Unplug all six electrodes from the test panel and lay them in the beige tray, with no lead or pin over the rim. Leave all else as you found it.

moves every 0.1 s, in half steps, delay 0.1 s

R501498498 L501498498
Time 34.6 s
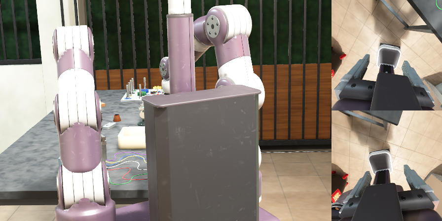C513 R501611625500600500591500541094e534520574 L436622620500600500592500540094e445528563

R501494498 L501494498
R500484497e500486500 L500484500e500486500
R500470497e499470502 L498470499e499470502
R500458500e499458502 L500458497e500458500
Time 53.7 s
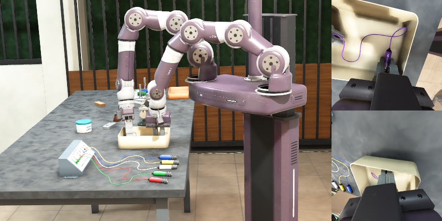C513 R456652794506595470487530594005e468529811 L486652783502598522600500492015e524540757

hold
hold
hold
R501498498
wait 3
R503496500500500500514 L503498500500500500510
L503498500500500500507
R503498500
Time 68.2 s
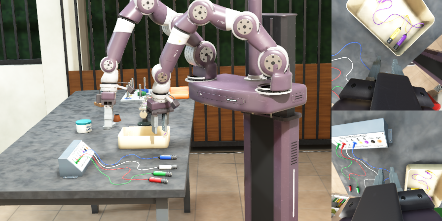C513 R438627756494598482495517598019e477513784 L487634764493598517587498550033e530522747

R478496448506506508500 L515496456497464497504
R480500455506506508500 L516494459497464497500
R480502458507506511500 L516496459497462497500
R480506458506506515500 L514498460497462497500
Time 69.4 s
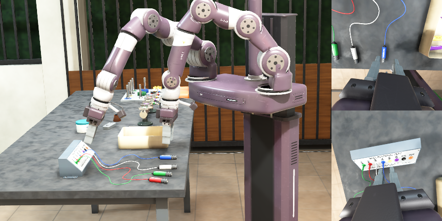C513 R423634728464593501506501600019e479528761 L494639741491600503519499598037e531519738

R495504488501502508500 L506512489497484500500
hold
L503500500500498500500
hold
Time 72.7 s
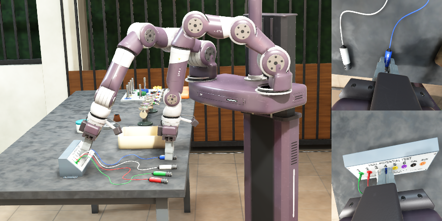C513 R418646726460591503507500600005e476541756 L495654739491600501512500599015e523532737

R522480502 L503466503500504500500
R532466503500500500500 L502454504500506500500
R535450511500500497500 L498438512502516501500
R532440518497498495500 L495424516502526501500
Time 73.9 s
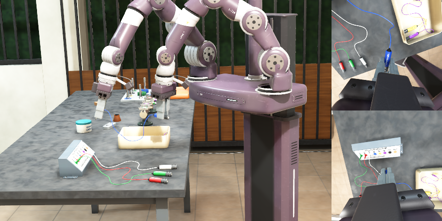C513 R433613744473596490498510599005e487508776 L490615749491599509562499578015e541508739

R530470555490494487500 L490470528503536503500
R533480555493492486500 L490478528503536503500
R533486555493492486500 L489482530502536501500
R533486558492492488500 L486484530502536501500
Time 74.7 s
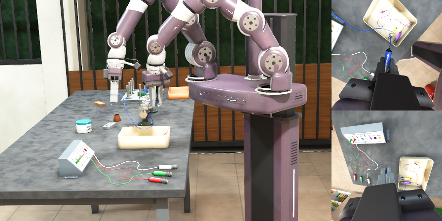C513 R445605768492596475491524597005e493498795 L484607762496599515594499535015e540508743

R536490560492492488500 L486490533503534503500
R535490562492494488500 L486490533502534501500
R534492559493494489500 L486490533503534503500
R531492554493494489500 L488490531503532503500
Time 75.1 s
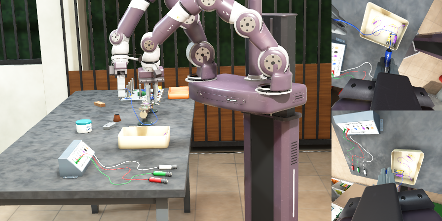C513 R453603783503595468489532594005e496495805 L480604770500598518600499505015e537511747

R526494541495494491500 L494494523502524501500
R518496528498496493500 L496496515502516501500
R510498513 L499498507502508501500
R505498504
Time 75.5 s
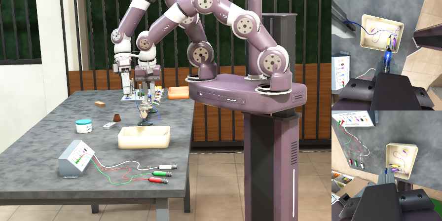C513 R456603789508593465488535593005e496495808 L479604774502598519600500492015e536513748

hold
hold
hold
hold
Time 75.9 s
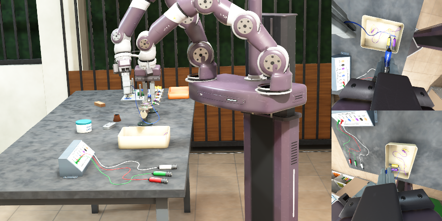C513 R456603789509594466488535593005e496495809 L479604774501598519600500492015e535513748

R503512503 L503512503
R502530504 L502530507
R502552507 L500554516503500500500
R501566508 L499572520
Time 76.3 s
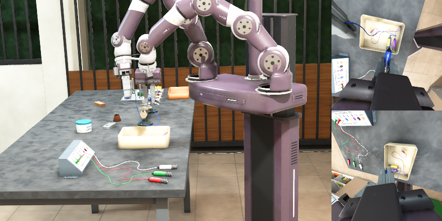C513 R456608790509593466488535593005e493497809 L478608775501598519600500492015e534514749

R502576510499500502500 L499578523503498500500
R501578511 L498580524
R501580514 L493582528503500503500
R500582513 L490584528504500501500
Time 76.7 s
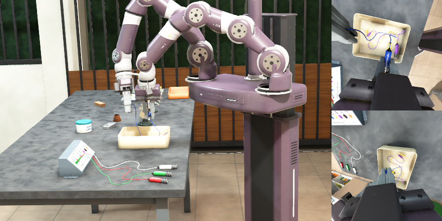C513 R456627793509593465488536592005e478509812 L477628781502598521600499492015e526528754

R500582510 L491582521
R501578506 L492578509
R503568503 L497568503
R504556501 L503556500
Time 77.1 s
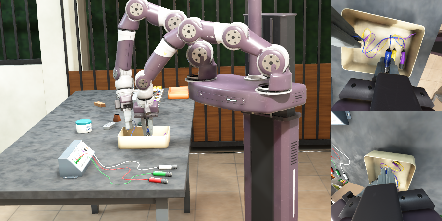C513 R455642794509593465488536592005e470520813 L475644784503597522600499492015e522538756

R503540500 L513538497
R503526500 L518524497
R503510500 L514510499
R503502500500500500500
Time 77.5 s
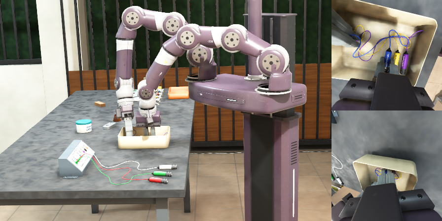C513 R456651794509593465488536593005e466528814 L477651784502597522600500492015e520544757

R503498500 L503498500
hold
hold
hold
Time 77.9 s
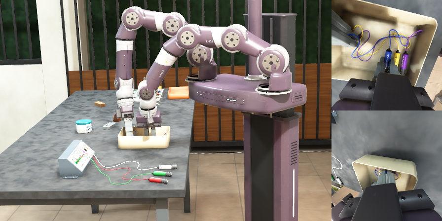C513 R456651794509593465488536593005e466529814 L477652784502597522600500492015e520545757

L504498498
hold
hold
hold
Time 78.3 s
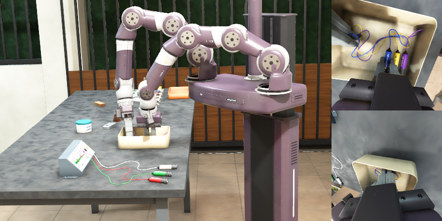C513 R456651794509593465488536593005e466529814 L477652784502597522600500492015e520544757

hold
R503498500500500500514 L503498500500500500510
L503498500500500500507
hold
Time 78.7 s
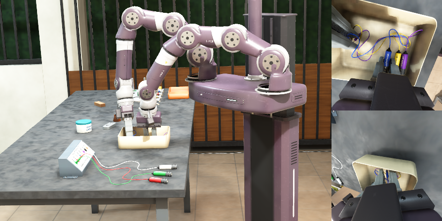C513 R456651794509593465488536593019e466529814 L477652784502597522600499492025e520544757

hold
R503496500 L503494500
R501480498 L503478500
R501462498 L503460497500498500500
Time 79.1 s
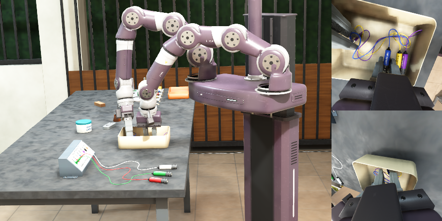C513 R456650794509593465488536593019e466528814 L477651784502597522600499492022e520544757

R503446497 L504444495500496500500
R502438494 L504436495500496500500
R497444487 L504450493500492500500
R492456475502502501500 L507470485498488499503
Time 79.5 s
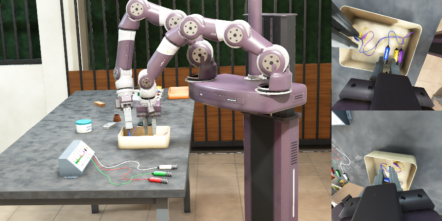C513 R455639793509593465488536593019e471519813 L477639783501597523600500495022e523536756

R481466451505504504500 L511484468498480499500
R471470428509506505500 L512488450498474499500
R463472413511506506500 L515490440497468497500
R461476406509506508500 L518490434497464497505
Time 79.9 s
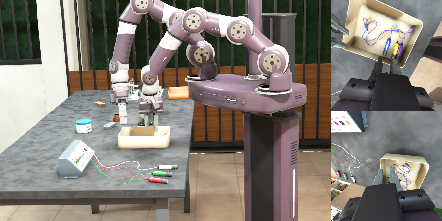C513 R449631779504596471490529595019e475512800 L479636773498598521599499515025e526528750

R461480409510508510500 L519492433497464497500
R463484413510508510500 L520494434497464497500
R465486417508508509500 L520494434497464497500
R467488424508506509500 L519494433497464497504
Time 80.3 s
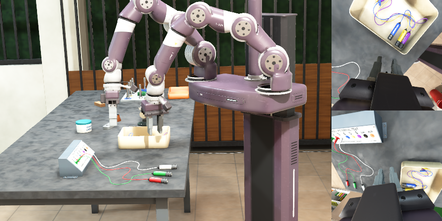C513 R441628760497598479494521598019e477513786 L483634759494598519591498542030e528523743

R469490431508506509500 L518496434497464497500
R472492436506506508500 L518496434497464497500
R477494445506506508500 L519496436495464496500
R481496454506506508500 L518496437495464496503
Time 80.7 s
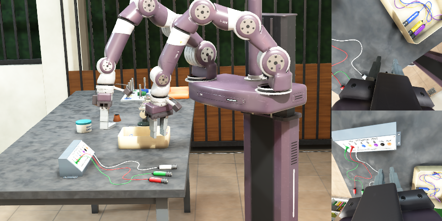C513 R435627747492598484497515599019e478515779 L486634746492598516578497562034e530521737

R480498458507506511500 L519498438497464497500
R480504458507506511500 L518498440497462497500
R480506455507504514500 L517498441497464497500
R478508454507506516500 L514498445497464497500
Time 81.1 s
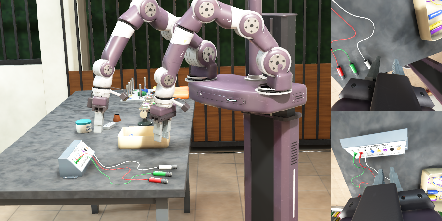C513 R430628738485598490500510600019e478519772 L489633733490599511558497581037e532519730

R480512452506506518500 L516502449497464497500
R478514454506506518500 L515506453496464499500
R480514458506506518500 L514512457496464499500
R482514462506504518500 L513516459497464497500
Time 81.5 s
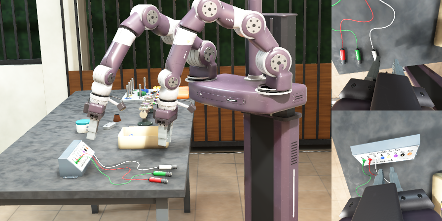C513 R425631728472596497504505600019e479525764 L492635722489599506535498594037e533518725

R485514467506504518500 L512522460497462497500
R487512471506504515500 L512524463497464497500
R489510478504504511500 L511522470497470497500
R491506485501502508500 L508516478498478499500
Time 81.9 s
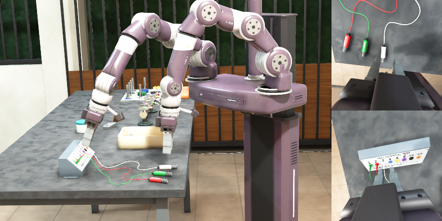C513 R422634721462593502507500600019e480532757 L494640713490600502508499600037e531521721

R498502493501500506500 L504508488498488499500
R501500498
hold
hold
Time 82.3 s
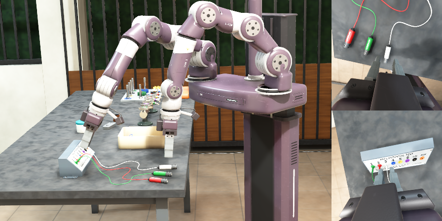C513 R421635719459591503507500600019e480535755 L494642711491600500500500600037e530523719

hold
hold
R503498503
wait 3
R497514503 L502518501
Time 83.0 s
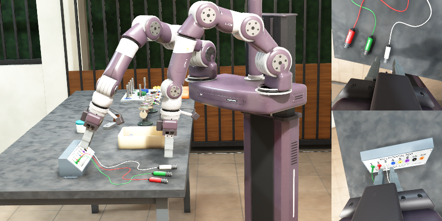C513 R421635719459591503507500600019e480535755 L494641711491600500500500600037e530523719

R493528502 L502536501500502500500
R489538501 L502544501
R489538501 L503542500
R492530501 L503534500499500502500
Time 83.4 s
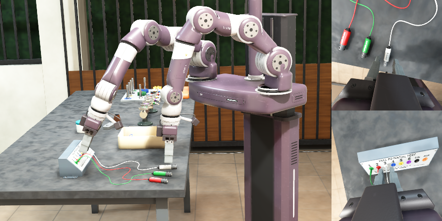C513 R419640720460591503507500600019e478539754 L494648711492600500501500600037e527528718

R496520502 L502522501499500502491
R499510502 L502510501
R500502500 L502504501
hold
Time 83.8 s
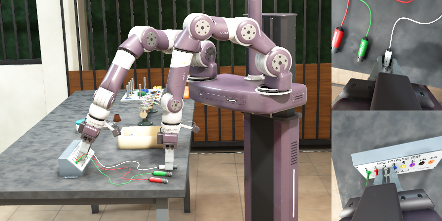C513 R418646720460591503507500600019e477544754 L494654711491600500501500600028e525532718

hold
R502498501500500500481 L503498500500500500480
hold
R503500505
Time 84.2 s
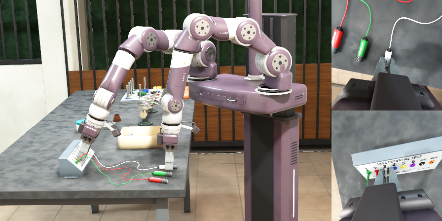C513 R418646719459591502507500600005e477544754 L494654711491600500501500600015e525533718

hold
hold
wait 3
L500498503
hold
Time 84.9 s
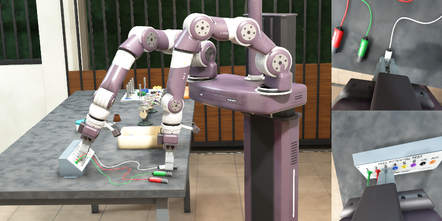C513 R418646719459591502507501600005e477544754 L494654711491600500501500600015e525533718

hold
hold
R506496505 L502488501
R512490504 L502476501
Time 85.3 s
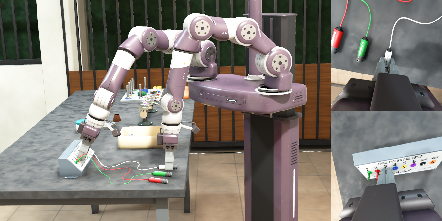C513 R418646719459591502507501600005e477544754 L494653711491600500501500600015e525532718

R525478505 L501462506500504500500
R535464505 L501450511500510500500
R537448515500500497500 L498434522502520501500
R531436522495498493500 L492422529502528501500
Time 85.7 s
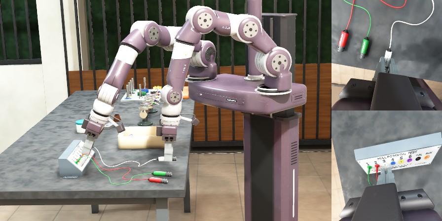C513 R422640720459591502507500600005e479539754 L494645713491600500507500600015e528527719

R528430536493496489500 L491418536502534501500
R525428546493494489500 L491422539503536500500
R525428551492492488500 L490426541503538500500
R523432555491494485500 L490430541502540501500
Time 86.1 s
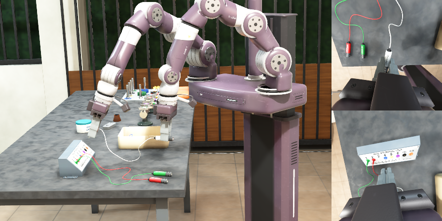C513 R428626728465594496503506600005e483523762 L492628721490599504531499595015e535515725

R524436556491494485500 L490436541503538503500
R524442556490492487500 L489444542504538501500
R526452557490492487500 L490454544503538500500
R526460560490494487500 L489460545502538501500
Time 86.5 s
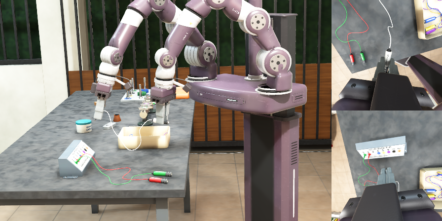C513 R432613740474596487499513599005e487509775 L490615730491599508557498582015e541508729

R529470560490494487500 L489470548503538503500
R530480561492492488500 L489478551503538503500
R533486561492492488500 L488484552503538503500
R535488562490492487500 L489486555503538503500
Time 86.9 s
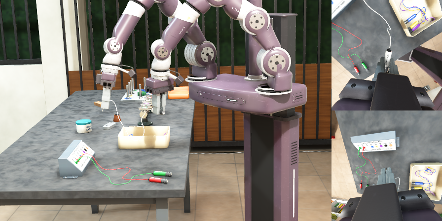C513 R438608753484596479495520598005e490502786 L487609740492599512578499562015e543506733

R533488563490492487500 L489486555503536503500
R535488565491494485500 L487486557502536501500
R535490565493494486500 L486488558503538503500
R535490565492492488500 L488490560503538503500
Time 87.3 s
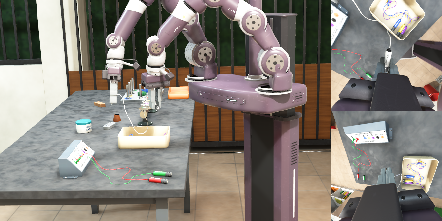C513 R445606766494596472492528596005e492498795 L484607752495599515592499538015e541507738

R535490565492492488500 L489490558503538503500
R535492565492494488500 L489490558503536503500
R535492565492494488500 L489490558503536503500
R533492561492492488500 L487490557503534503500
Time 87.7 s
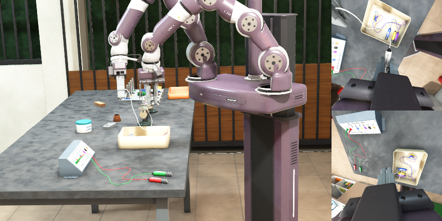C513 R452604782505593464490536593005e494497806 L480604767499598517600500507015e538510745

R528492548493494489500 L492494545502528501500
R517496532496496492500 L496496530502518501500
R510496516 L499496514502508501500
hold
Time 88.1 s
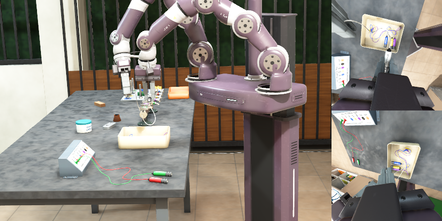C513 R456603789511591461489540591005e494497810 L479604774501598518600500493015e536512748

hold
R503498500 L504498498
hold
hold
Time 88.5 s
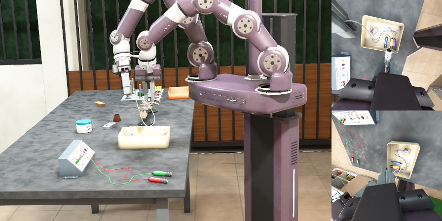C513 R456603789511591461489540591005e494497810 L479604774501598519600500493015e536513749

R502508501 L503508503
R503522503 L501522506503502500500
R502542504 L498544512
R502560507499500502500 L497564516
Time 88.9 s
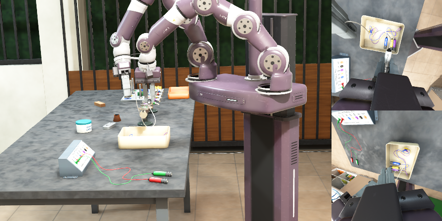C513 R456607790512591461489540591005e492498810 L478607775502598519600500492015e535514749

R501572511 L496578520503500500500
R503576513 L494580523
R503578513 L487580525504498501500
R501582514 L478582531
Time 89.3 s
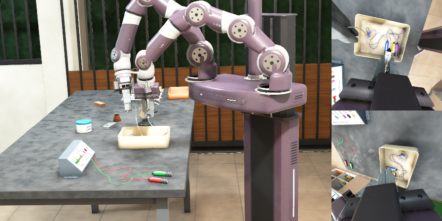C513 R456623792512591460489541590005e482506813 L476624780503598521600499492015e528524752

R500582513 L477584525503500503500
R501580508 L482582516
R502570504 L489572507
R503560500 L497560500
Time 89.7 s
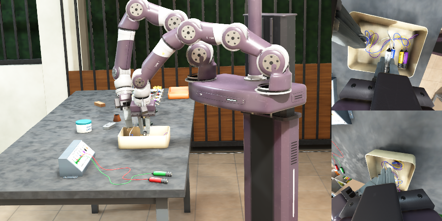C513 R456641794512591460489541591005e471520815 L472642784503597522600499492015e521540756

R503546500 L506544499
R503532500 L514530499
R503516500 L515516497
hold
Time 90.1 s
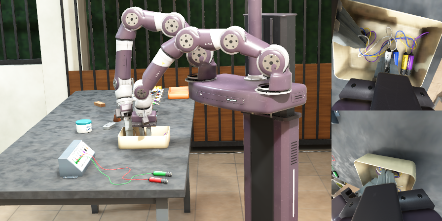C513 R456650794511591461489541591005e466529816 L473651784502597523600500492015e519547757

R503498500
hold
hold
hold
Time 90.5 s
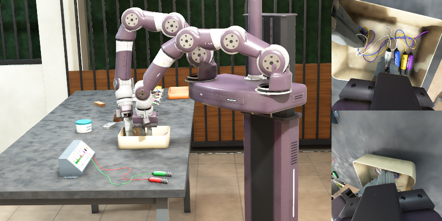C513 R456651794511591461489540591005e466530816 L473651784502597523600500492015e519547757

hold
R503498500500500500514 L503498500500500500510
L503498500500500500507
hold
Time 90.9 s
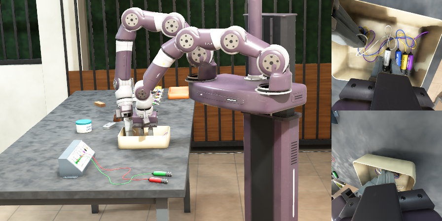C513 R456651794511591461489540591005e465530816 L473651784502597523600500492025e519547757

hold
hold
hold
L503496500
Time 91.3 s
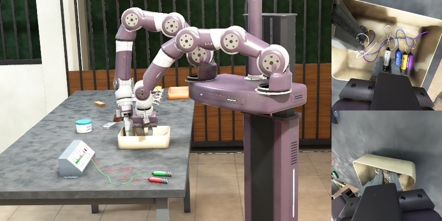C513 R456650794511591461489540591019e465530816 L473651784502597523600500492022e519547757

R501484498 L503482500
R501466498 L501462498500498500500
R503446497 L503444497
R502436494 L504438495500496500500
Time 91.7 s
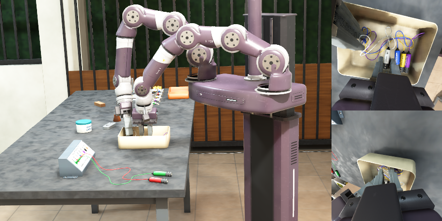C513 R455646794511591461489540591019e467527816 L473646784502597523600500493022e520544756

R500444487502500501500 L504450488500494500500
R494456479 L504468480498492499503
R483466455505502504500 L507480459498488499500
R473470429509504505500 L509486438498482499500
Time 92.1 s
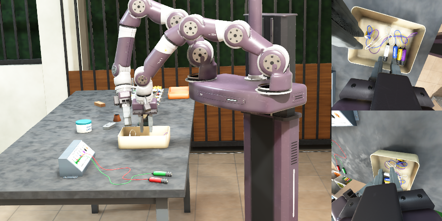C513 R454635791510592462489539591019e473517813 L473637781501598522600500498025e522536754

R468474412512506507500 L513490420497476497500
R466478405511506509500 L514490413497474497504
R463480406511506509500 L515492409497474497500
R461482406512508510500 L514492403497474497503
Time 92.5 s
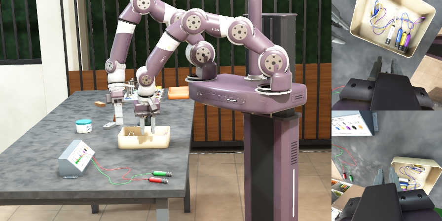C513 R447630772504595470491530595019e476513798 L475635763498598521599499516029e524530746

R463486406512508510500 L515494399496472499500
R464486408512508510500 L518496396494470498500
R466488415511508512500 L516496395495468496500
R469490421510506510500 L516496395497468497504
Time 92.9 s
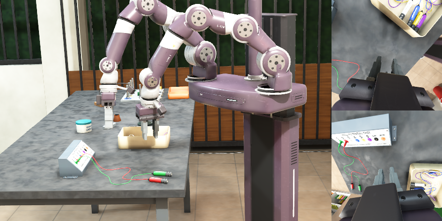C513 R439628752496598480495519598019e477514784 L478634742495598518593498536032e526526734

R473494432510506510500 L518496393494468498500
R476498441510506510500 L516496395494468498500
R479502444508506512500 L515496393494466498500
R477504443507506514500 L516496395494464498500
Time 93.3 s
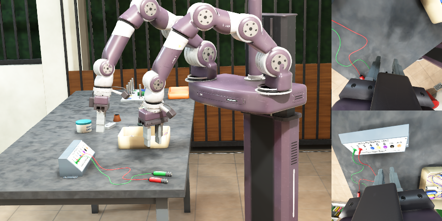C513 R432627736487599489498511599019e479519771 L482634716493599514580497561036e529524719

R474510440508508519500 L515498399496464499500
R471516438508508522500 L513500408496466499503
R473518439508508522500 L513508415495464496500
R475516446508506522500 L513518420495464496500
